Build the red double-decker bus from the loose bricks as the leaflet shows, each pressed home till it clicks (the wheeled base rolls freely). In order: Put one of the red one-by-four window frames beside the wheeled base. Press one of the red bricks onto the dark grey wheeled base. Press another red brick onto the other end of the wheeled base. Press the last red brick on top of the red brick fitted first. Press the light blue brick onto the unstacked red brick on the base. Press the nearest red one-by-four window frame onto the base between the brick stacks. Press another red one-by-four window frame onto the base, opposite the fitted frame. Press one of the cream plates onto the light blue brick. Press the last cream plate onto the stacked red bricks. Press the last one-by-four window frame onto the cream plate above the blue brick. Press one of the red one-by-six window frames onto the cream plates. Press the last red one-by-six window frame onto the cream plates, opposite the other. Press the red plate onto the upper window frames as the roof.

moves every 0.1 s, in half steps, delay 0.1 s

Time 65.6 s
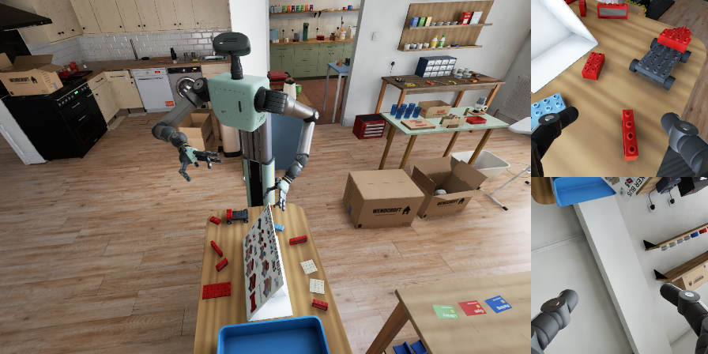C537 R428651456553524419582463543081t500449645i523603629m500548647r477603629e344656571 L504747514437557447437503578082t500551645i523400632m500451647r477402633e567653604

R526610503557534427500e542558514
R529608508557534427500e544556517
R530606514554534431500e543552519
R531604520554536433500e542548522
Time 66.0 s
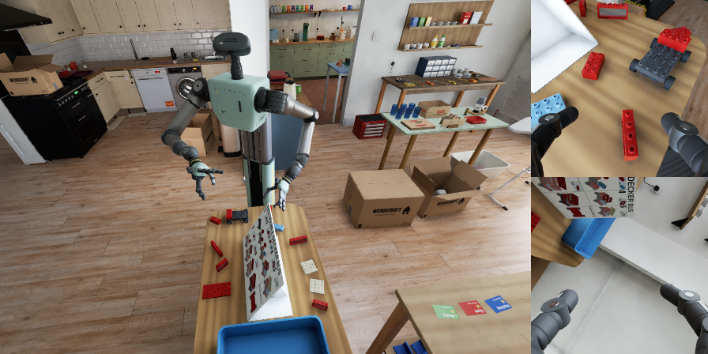C537 R434675456547532418552415497081t500449645i523603629m500548647r477603629e353669574 L504747514437557447437503578082t500551645i523400632m500451647r477402633e567653604

R534604525551536435500e544546523
R535598529548536440500e544542523
R536594534548536442500e544540525
R538586536545536446500e544536525
